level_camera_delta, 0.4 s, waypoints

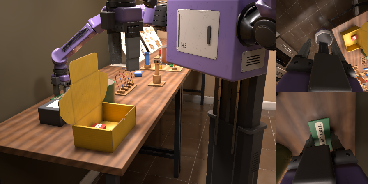R -408 487 1336, -5 100 -8, -88 0 47, 55. L -36 144 629, 0 100 0, -52 0 85, 70. Base. Camera 508, -1 33 94, 100 3 0

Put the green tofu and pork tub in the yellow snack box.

R500471499500500500498 L500500500 B500500501
